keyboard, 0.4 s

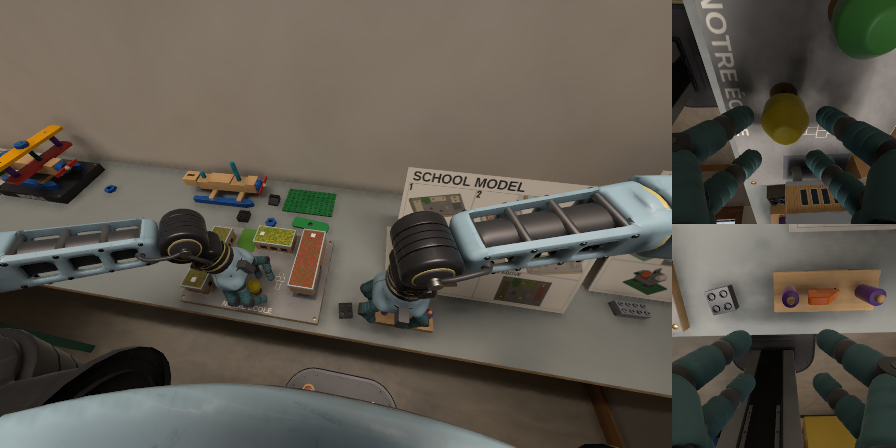R 99 455 135, 0 100 0, 98 0 -17, 45, tips 18 -30 131, 19 31 131, -19 30 131, -19 -31 131. L -175 530 212, 31 95 0, 16 -5 99, 43, tips 19 30 131, 19 -29 131, -19 -25 130, -19 25 130. Base. Camera 588, 0 80 59, 100 0 0

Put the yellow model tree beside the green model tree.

R> x1 L> r6 x1 middle 0 -1 1
